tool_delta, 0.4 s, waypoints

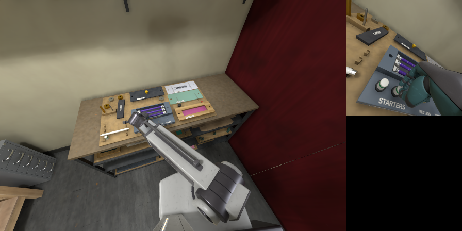R -238 753 503, 0 100 0, -3 0 100, 3, tips 14 41 120, 23 59 122, 6 60 124, -9 30 76, -18 32 68. Base. Camera 1659, 0 80 60, 100 0 0

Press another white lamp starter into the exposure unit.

R500501511501502500497t502509497i500498499m499491496r500500496l501500498 B500500500
